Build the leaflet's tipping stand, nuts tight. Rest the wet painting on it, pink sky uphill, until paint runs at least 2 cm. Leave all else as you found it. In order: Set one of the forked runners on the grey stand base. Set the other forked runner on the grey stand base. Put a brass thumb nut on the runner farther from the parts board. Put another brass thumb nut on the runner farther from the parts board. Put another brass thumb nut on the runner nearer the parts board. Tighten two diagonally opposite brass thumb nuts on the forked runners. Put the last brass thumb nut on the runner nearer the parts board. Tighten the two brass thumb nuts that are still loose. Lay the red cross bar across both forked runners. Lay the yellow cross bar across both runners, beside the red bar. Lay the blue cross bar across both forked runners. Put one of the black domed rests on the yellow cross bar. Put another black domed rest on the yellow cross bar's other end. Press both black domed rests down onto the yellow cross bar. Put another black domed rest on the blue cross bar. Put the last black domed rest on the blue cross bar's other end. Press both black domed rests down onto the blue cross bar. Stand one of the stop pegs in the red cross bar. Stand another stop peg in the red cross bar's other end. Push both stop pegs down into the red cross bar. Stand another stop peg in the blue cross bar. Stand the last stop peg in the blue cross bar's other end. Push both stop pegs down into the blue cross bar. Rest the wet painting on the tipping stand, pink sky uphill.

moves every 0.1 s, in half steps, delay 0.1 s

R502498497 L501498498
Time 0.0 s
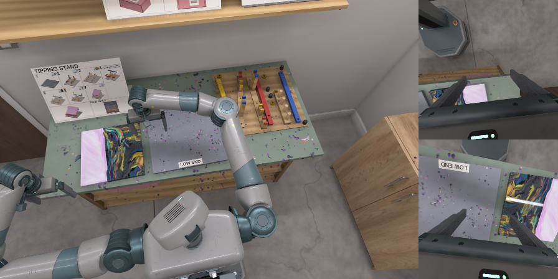C562 R435773403500600500402500479128e519718395 L348769321500600500402500479128e326739248

B502496503
R501498498 B507487509
R504498501 L506496499 B514475519
B521464527
B526455533
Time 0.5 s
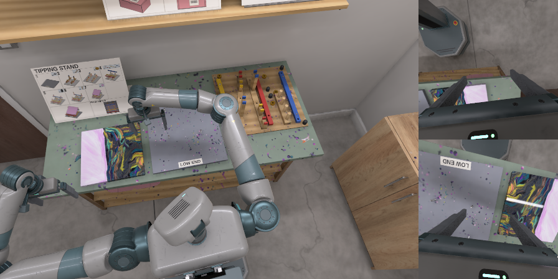C562 R435773406501600500403501475128e520718400 L351769320501600500403501476128e331739248

B529450536
B530449538
B529451538
B526455534
B522462528
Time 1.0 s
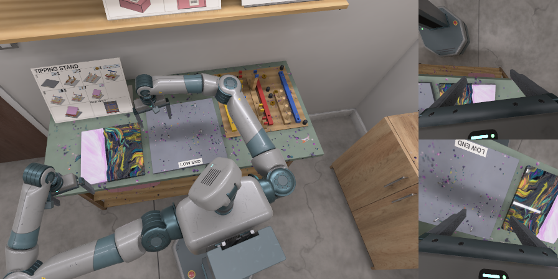C562 R439773419500600500407500462128e523718423 L368769322500600500407500462128e357739247

B516473521
B509485512
hold
hold
hold
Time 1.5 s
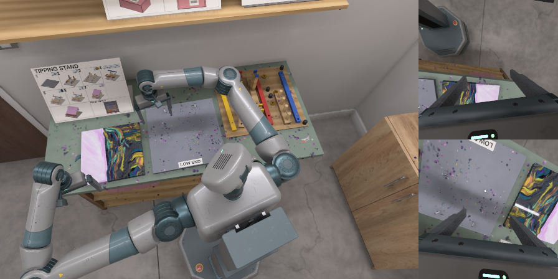C562 R440773423500600500410500457128e523718435 L374769324500600500410500457128e370740247

hold
L506496505
hold
hold
hold
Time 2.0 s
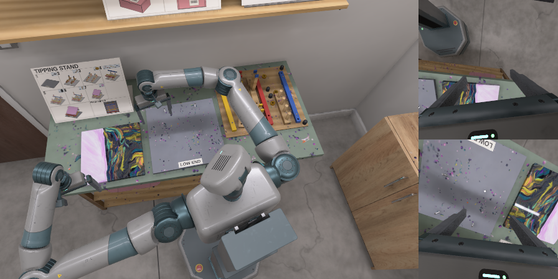C562 R440773424500600500410500457128e523718435 L374769324500600500409500458128e369739248

R512490501
R525482510500502500500
R554474521
R582470531500504500500
R606470539500506500500
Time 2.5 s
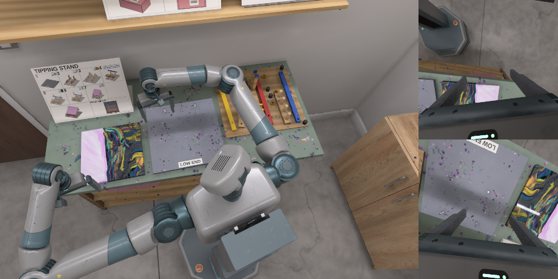C562 R445770425500600500409500458128e527717437 L373769323500600500409500457128e369739248

R620474544500508500460
R627476548500508500460
R629480549500508500460e626472529
R632482548498508499460e630468522
R632482548498508499460e629476516
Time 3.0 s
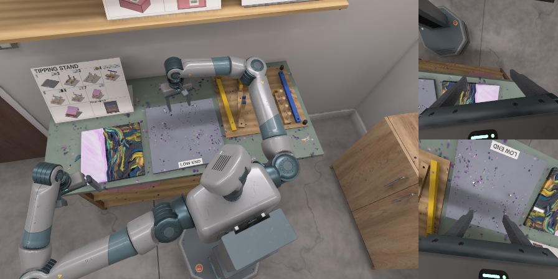C562 R470765435500600501407500463072e551714445 L374769324500600500409500457128e370739248

R633484547498508499473
R632486548498508499500
R632488548498508499500
R631488550500508500500
R631488550501508498500e619508490
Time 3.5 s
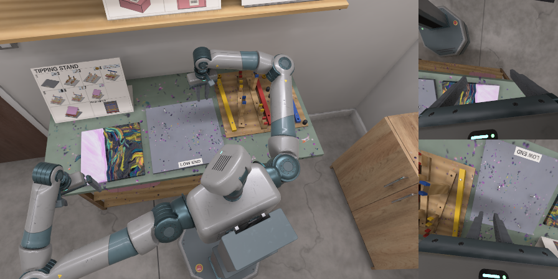C562 R498762446499600500405499469030e579712448 L374769323500600500409500457128e370739247

R632490548501508498500e616506483
R632490548500508497500
R632492548498508499500e610500471
R631490550500508500500e611494464
R632492548500508500500e606496461
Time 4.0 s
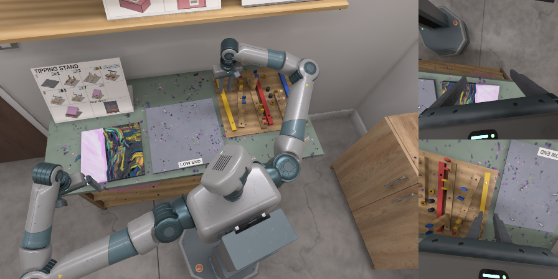C562 R526760457500600500403500474030e605714444 L374769323500600500409500457128e370740247

R632494548501508498500
R632494548501508498500
R623496547
R611496543500506500500
R587500531
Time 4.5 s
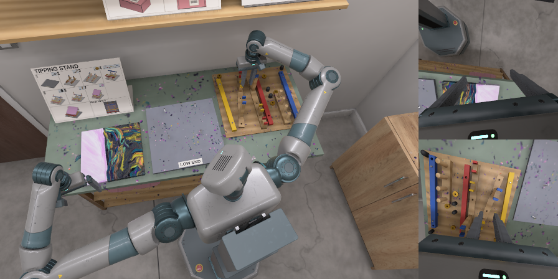C562 R553759467500600500402500480030e627716435 L374769323500600500409500457128e370740247

R560502521501504498500
R534502511
R515500504
hold
hold
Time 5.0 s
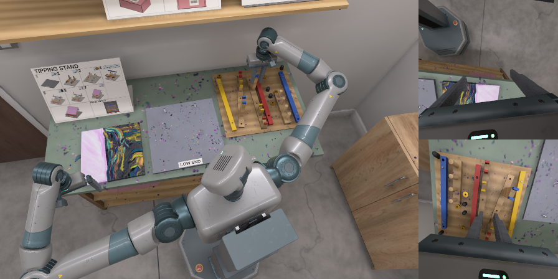C562 R563760471500600500402500482030e634718431 L374769323500600500409500457128e370740248

hold
hold
R502498497
hold
R502496497
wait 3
R494496488500504500500e497492500
R487494475500506500500e494488501
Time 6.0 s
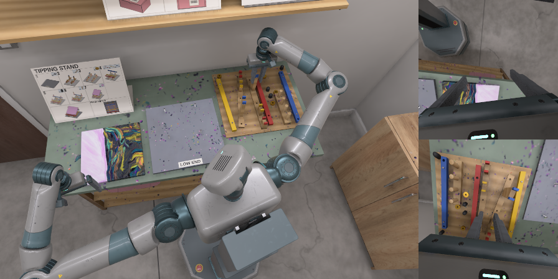C562 R563759471500600500402500482030e634718431 L374769323500600500409500457128e369740248

R467496447500514500500
R452502425499520502500
R441514409499524502500
R440522408499524502500
R453526426500518500500
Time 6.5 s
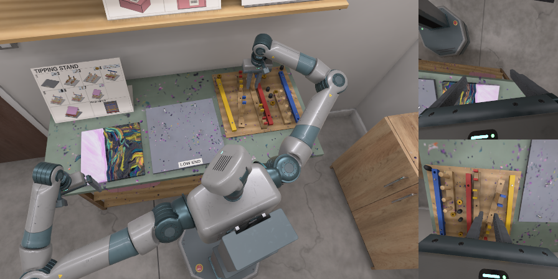C562 R556760460500600500400500492030e633716432 L374769323500600500409500457128e369740248

R469524448497512500500
R485516473
R494508488499504502500
R501502496
hold
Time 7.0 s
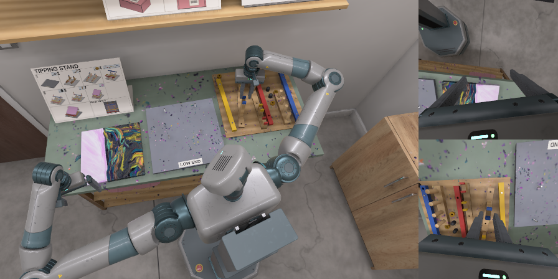C562 R549764449500600500400500501030e630717433 L374769324500600500409500457128e369740248

hold
hold
R502510501
R502524501e499506502
R502544501e502512501
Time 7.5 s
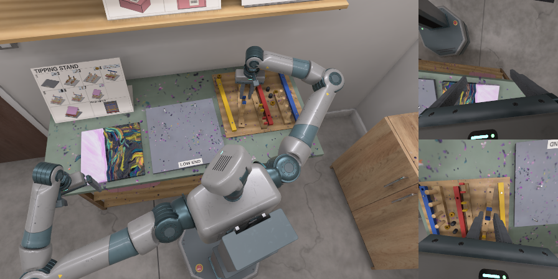C562 R549765449500600500400500502030e630717433 L374769323500600500409500457128e369740248

R501558498500498500500
R501570498
R501572498
R503574500
R504572498
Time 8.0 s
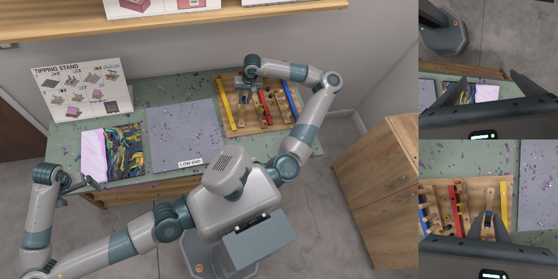C562 R548777450500600500400500501030e631722434 L374769323500600500409500457128e370739248

R501560498
R501544498
R501526498
hold
hold
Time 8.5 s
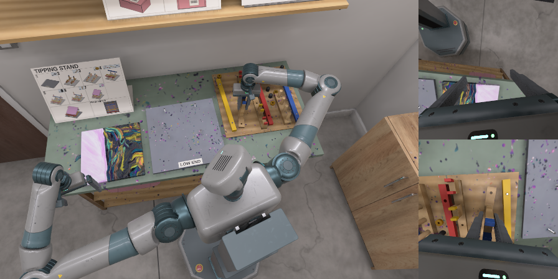C562 R549789450500600500400500501030e632727434 L374769323500600500409500457128e370739247

hold
R501498498500500500470
hold
hold
hold
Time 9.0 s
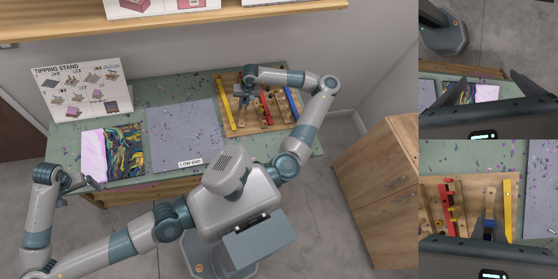C562 R549790450500600500400500501018e632727434 L374769323500600500409500457128e370739248

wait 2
R501486498
R501468498e494482501
R501438498e496470499
R503414500e494460498
R501398498e491456498
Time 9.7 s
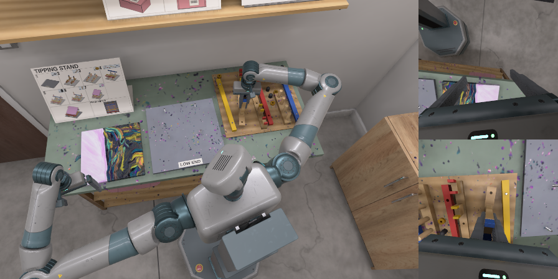C562 R549784450500600499400500501018e632725434 L374769324500600500409500457128e370739247

R501396498e488454499
R501414498
R503438500
R503464500
hold
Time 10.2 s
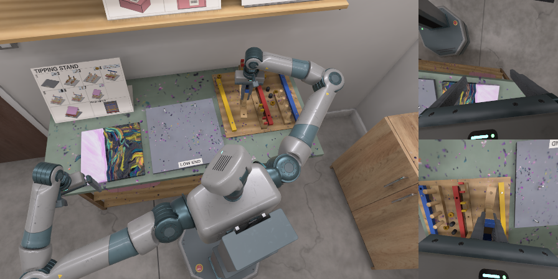C562 R549766450500600500400500501018e630717433 L374769323500600500409500457128e370739247

hold
hold
hold
R500484500
R498468499502504501500
R487440497502514501500
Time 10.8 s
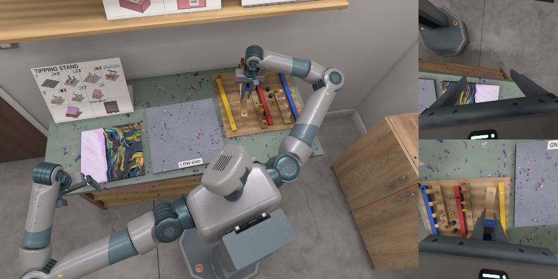C562 R549764450500600500400500501018e630716433 L374769324500600500409500457128e370739247

R475420493501528498500
R452420493501550498500
R430434489501572498500e428440518
R415458490502588501500e423446519
R406478488502598501500e419448516
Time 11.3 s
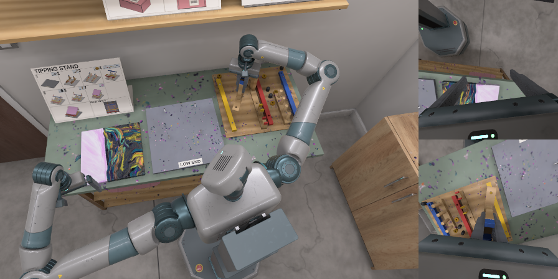C562 R539750449501600499406501534018e621707436 L374769323500600500409500457128e370739247

R403494488502602501500e417456517
R401502487502604501500e413460514
R401510487502604501500e412466513
R401518487502604501500e411470510
R401524487502604501500e410474509
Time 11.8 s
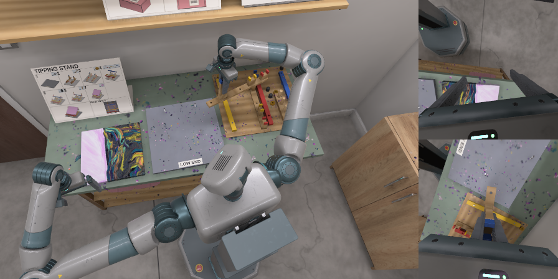C562 R518749446500600499456501590018e603697439 L374769323500600500409500457128e370739248

R403530488502602501500e410476506
R403536488503602500500e406478504
R403542488503604500500e403482501
R401546487503604500500e399488500
R401552487502604501500e398494498
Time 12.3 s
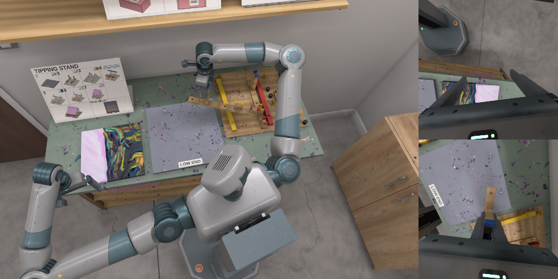C562 R496757444500600500532500595018e583692440 L374769323500600500409500457128e370739247

R403556488502604501500e395498495
R403562488500602500500e395502492
R409564488500598500500
R417562489500588500500
R439552491500568500500
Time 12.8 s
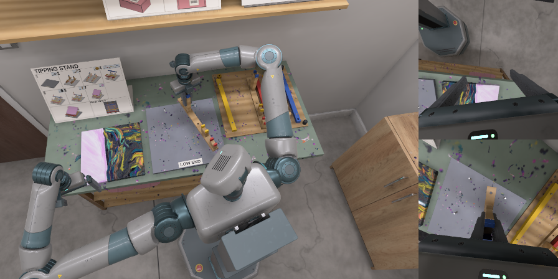C562 R475770442500600500588500547018e562691439 L374769323500600500409500457128e370739248

R459540494500546500500
R481522495
R494508498500510500500
hold
hold
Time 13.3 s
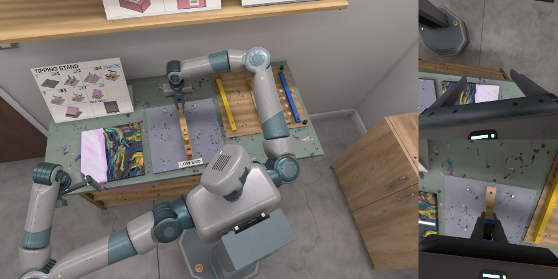C562 R467777441500600501598500521018e551693438 L374769323500600500409500458128e370739248

hold
hold
hold
R506498499497500500500
hold
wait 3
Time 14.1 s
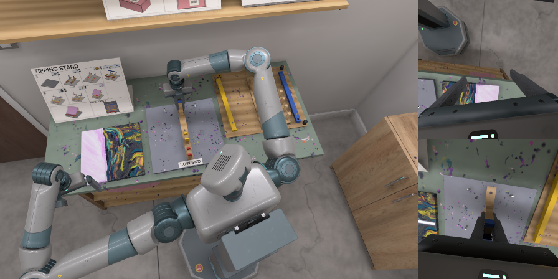C562 R468777441500600500598500521018e551694438 L374769323500600500409500457128e370739247

R491496495
R478498493
R454500487
R435502483
R420502479
R419502481
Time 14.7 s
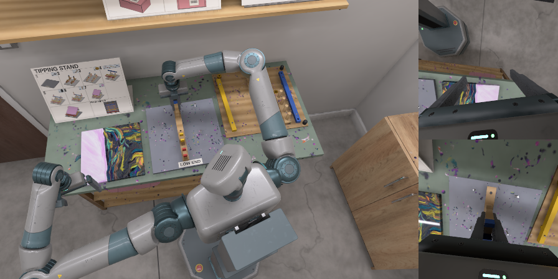C562 R461778440500600500598500521018e545695437 L374769323500600500409500457128e370739247

R432504483
R454508487
R476510492
R491510495
R500508497
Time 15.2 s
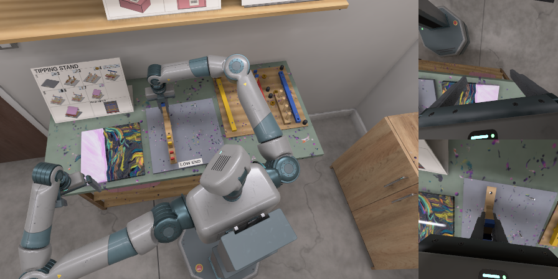C562 R447779437501600500598500521018e532698433 L373769323500600500409500457128e369739248

R502504497
R504502498
R504500501
hold
R502498501
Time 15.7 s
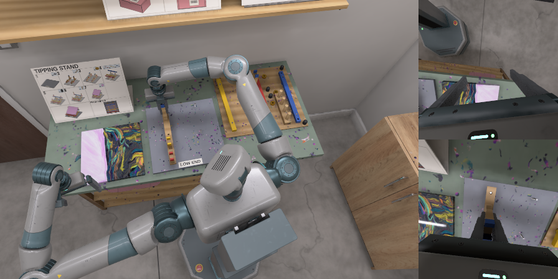C562 R447781437500600500598500521018e531699433 L374769323500600500409500457128e369739248

R500500500
R500500497
R501506498
R504512498
R506520499
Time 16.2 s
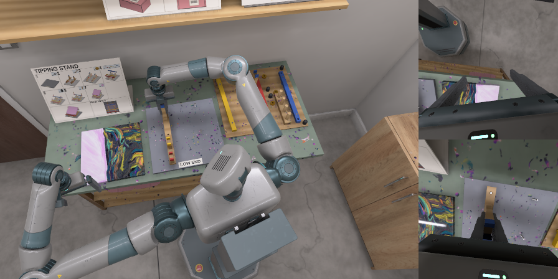C562 R446782437500600500598500521018e531699433 L374769323500600500409500457128e369739248

R506524499
R504524498
R504522498
hold
hold
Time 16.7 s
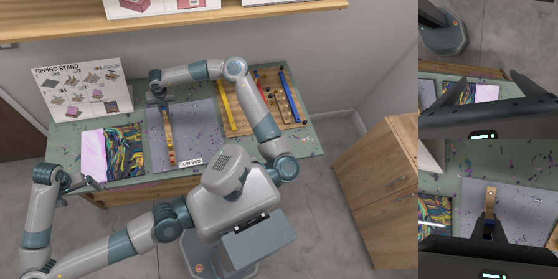C562 R447787437500600500598500521018e531702434 L374769323500600500409500457128e369739248

hold
R503500500500500500512
hold
hold
hold
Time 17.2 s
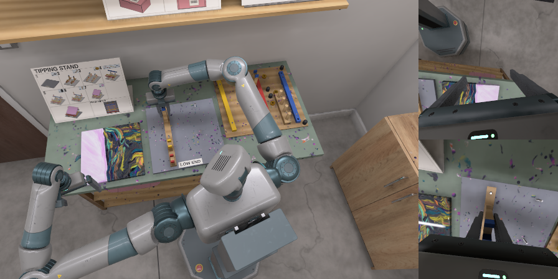C562 R447788437500600500598500521030e530702434 L374769323500600500409500457128e369739248

R501496498
R501486498
R501472498
R504454498
R504442498
R504434498e501466486
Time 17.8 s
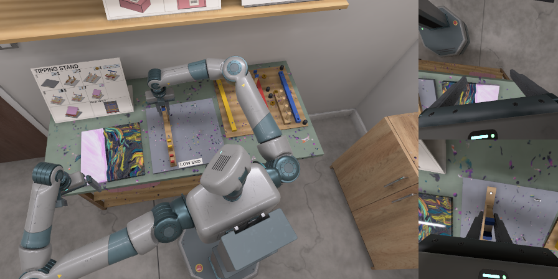C562 R447784437500600500598500521030e531701434 L374769323500600500409500457128e369739248

R503432500
R501430498
R503430500
R503434500
R507440500500498500500
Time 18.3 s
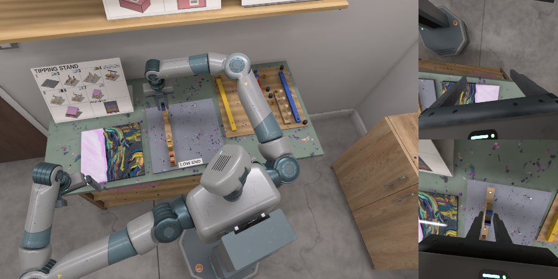C562 R447770437500600500598500521030e532693431 L374769323500600500409500457128e369739248

R518454506500488500500
R536468515500474500500
R566482528500452500500
R594490542500434500500
R614492552499420502500
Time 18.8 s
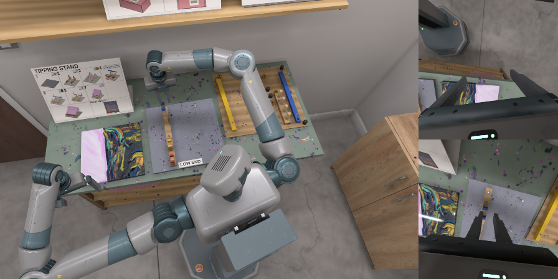C562 R452761439500600500594500534030e537690432 L373769323500600500409500457128e369739248

R621494556499414502500
R626496556500410500500e613522537
R626498556500408500500e612524531
R626500556500408500500
R624500558500408500500
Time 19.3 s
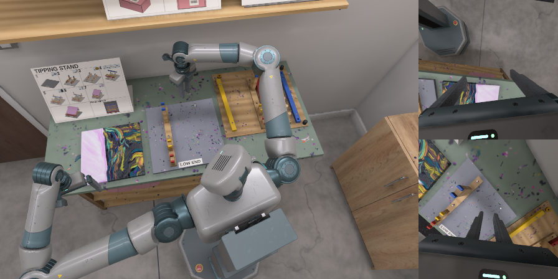C562 R477760451499600500555500583030e562694440 L374769323500600500409500457128e370739248

R626500556501410498500
R627500558501408498500
R627500558501408498500
R627502558498408499500e598534500
R624502558498408499500e592530495
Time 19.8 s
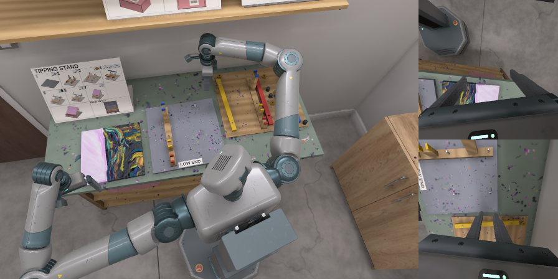C562 R503761463499600500491500600030e586701444 L374769323500600500409500457128e370739247

R624502558500408500500e590528491
R626502556501408498500
R627504558501408498500
R627504558501408498500
R624504558500408500500
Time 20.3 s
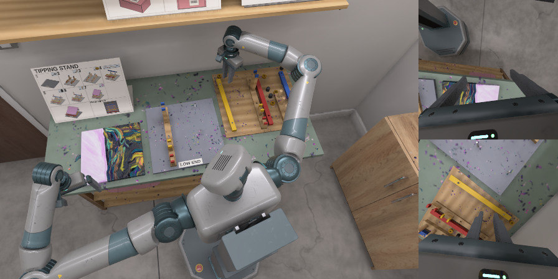C562 R530761476500600500430500571030e607708442 L374769323500600500409500457128e370739247

R626504556500408500500
R623506557501410498500e563524478
R618508553501414498500e554520479
R606508549501422498500e541514483
R580508537501440498500
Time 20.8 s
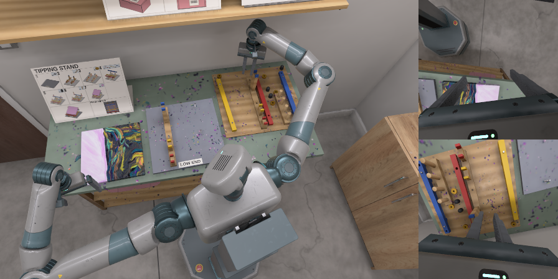C562 R556763488500600500401500513030e622714437 L374769323500600500409500457128e370740247

R556508523501458498500
R531506512
hold
R504500501500498500500
R501498498
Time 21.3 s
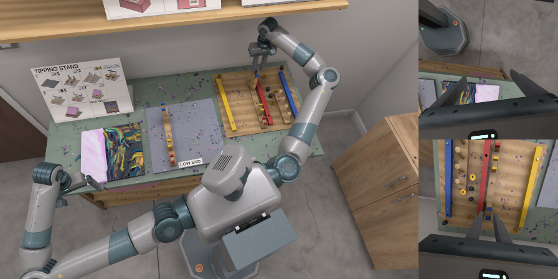C562 R568765494500600500401500483030e627716435 L374769324500600500409500457128e370740247

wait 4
R500498497
hold
hold
hold
R501510498
R500524497
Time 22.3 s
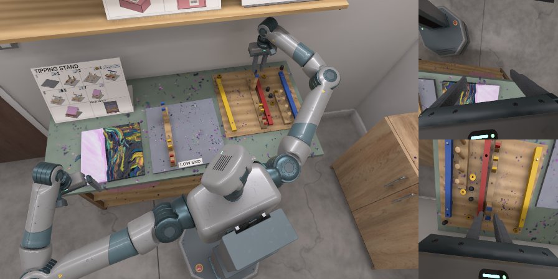C562 R567765494500600500401500483030e626716435 L374769323500600500409500457128e370740247

R501544498
R501558498
R501570498
R501572498
R501574498
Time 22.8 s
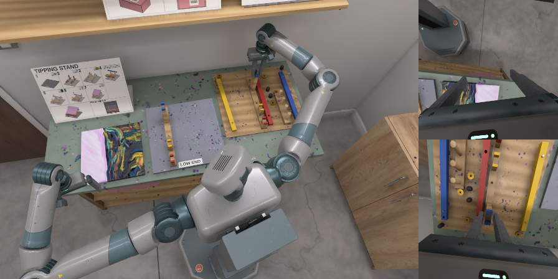C562 R567774494500600500402500483030e628720435 L374769323500600500409500457128e370740247

R501570498
R501558498
R501544498
R501526498
hold
